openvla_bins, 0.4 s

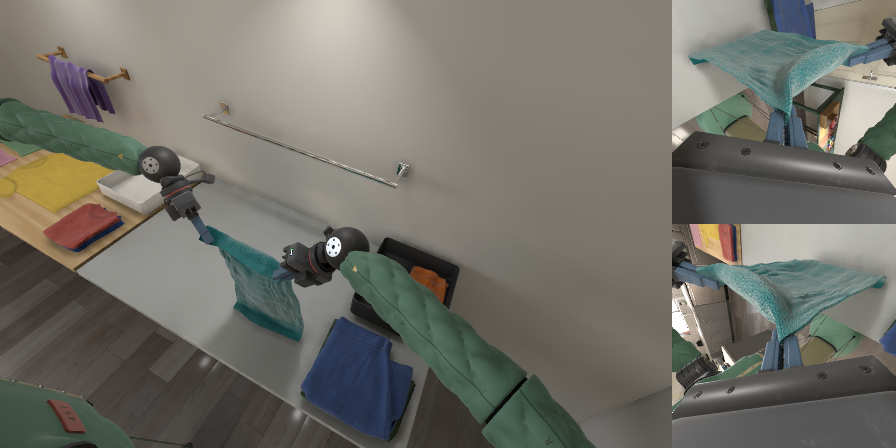R -132 121 735, -74 34 58, 67 48 57, 4. L -324 37 794, 46 86 21, 43 -1 -90, 4. Base. Camera 1011, 9 -71 -70

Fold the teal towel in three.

128 128 128 128 128 128 14 128 128 128 128 128 128 14 128 128 128
